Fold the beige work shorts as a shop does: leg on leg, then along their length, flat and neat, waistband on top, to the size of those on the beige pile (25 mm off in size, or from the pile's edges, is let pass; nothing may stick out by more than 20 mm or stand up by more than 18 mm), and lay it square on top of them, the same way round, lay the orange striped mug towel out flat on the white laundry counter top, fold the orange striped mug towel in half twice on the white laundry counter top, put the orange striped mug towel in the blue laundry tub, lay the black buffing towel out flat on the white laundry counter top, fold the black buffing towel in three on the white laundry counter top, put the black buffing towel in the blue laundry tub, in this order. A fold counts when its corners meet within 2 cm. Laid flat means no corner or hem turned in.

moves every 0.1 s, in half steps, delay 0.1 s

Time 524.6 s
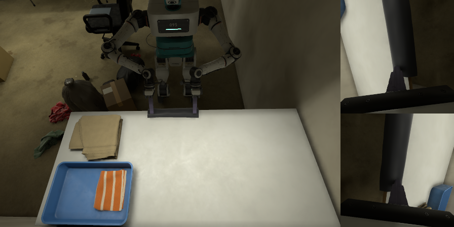C562 R454758392499581441499441419000e391691471 L525758390499581442500558581000e589711470

R500488500 L500488500
R500490500 L500488500
R498490501 L500490500
R500492503 L500492500
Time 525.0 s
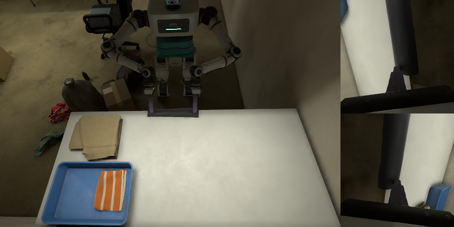C562 R454756392499581441499441419000e391690471 L525756390499581441501559581000e589710470

R501494502 L498494501
hold
L500500500
hold
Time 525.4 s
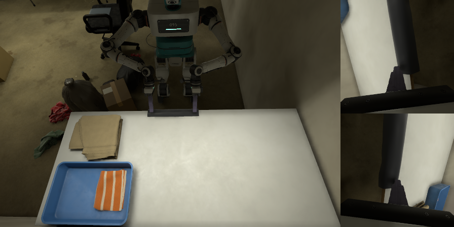C562 R454754392499581441499441419000e391690471 L525754390499581442500558581000e589709469

hold
hold
hold
hold
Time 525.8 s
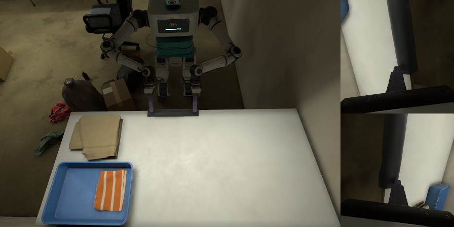C562 R454754392499581441499441419000e391690471 L525754390499581441500559581000e589709469

hold
hold
hold
hold
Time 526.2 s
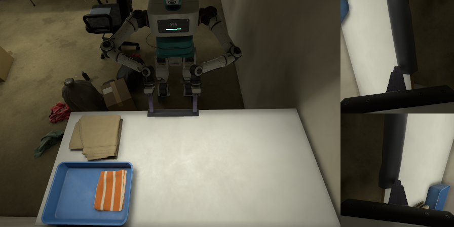C562 R454754392499581441499441419000e391690471 L525754390499581442500558581000e589709470

hold
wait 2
R498502501 L500500503
R500504503 L501502504
R501506504 L500506507
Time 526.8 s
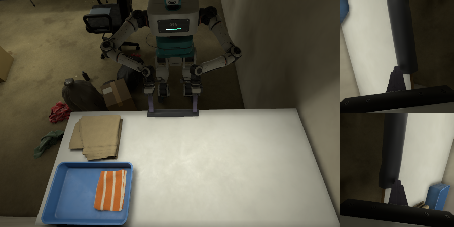C562 R454754392499581441499441419000e391690471 L525754391499581442500559581000e589709470

R499508506 L500508507
R499508506 L500508507
R501508504 L499508508
R501508504 L500510507
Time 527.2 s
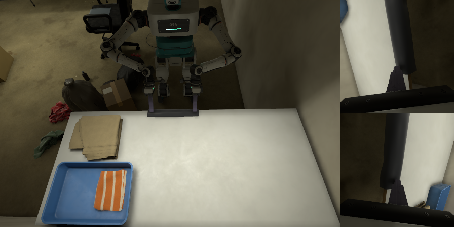C562 R454756393499581441499441419000e390690471 L525756392499581442501558581000e590710470

R500510503 L501510504
R498510504 L501510504
R498510504 L501510504
R500510503 L500510503
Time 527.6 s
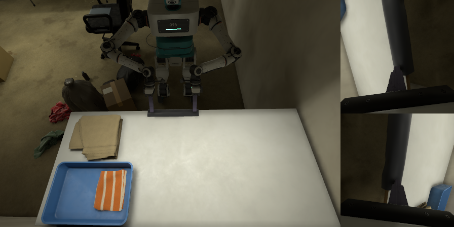C562 R454758394499581441499441419000e390691472 L525758393499581441500559581000e590711471

R501512502 L498510501
R500512500 L498512501
R500512500 L500512500
R500512500 L500512500
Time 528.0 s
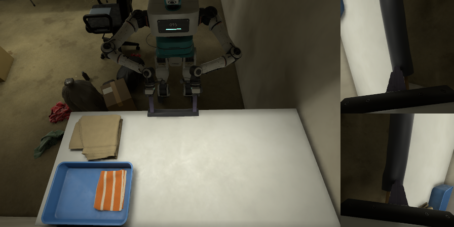C562 R454760395499581441499441419000e390693472 L525760394499581441500559581000e590712472

R500514500 L500514500
R499514498 L499514498
R499514496 L499514496
R500514493 L501514492
